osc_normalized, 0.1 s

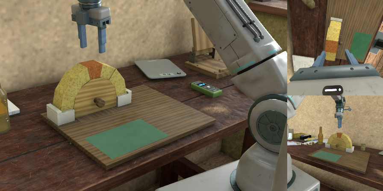R 670 120 239, 3 -7 -100, -92 -40 0, 64. Camera -338 580 569, 77 -50 -40, -52 -85 5

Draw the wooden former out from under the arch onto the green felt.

[-0.044, 0.002, 0.015, -0.026, -0.009, 0.101, 0.07]
